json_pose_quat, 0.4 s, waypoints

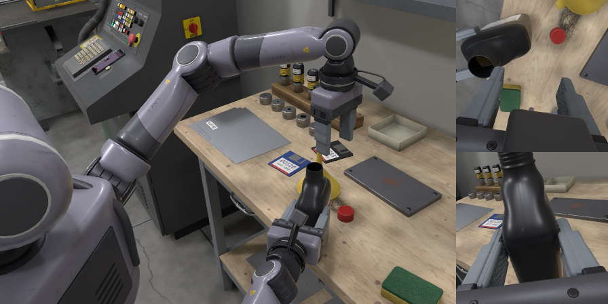R 436 341 135, 18 98 -9, 98 -18 0, 55. L 476 427 253, 0 -1 -100, 59 81 -1, 62. Camera 492 -291 712, -27 79 -55, 96 26 -10
{"right": {"position": [0.436, 0.341, 0.135], "rotation": [0.433, -0.568, -0.471, -0.518], "gripper": 0.055}, "left": {"position": [0.476, 0.427, 0.253], "rotation": [0.001, 0.309, 0.951, -0.004], "gripper": 0.062}}

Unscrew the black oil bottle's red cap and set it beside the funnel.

{"right": {"rotation": [0.434, -0.569, -0.470, -0.517], "gripper": 0.051}, "left": {"position": [0.447, 0.383, 0.249], "rotation": [-0.004, 0.557, 0.830, -0.007]}}
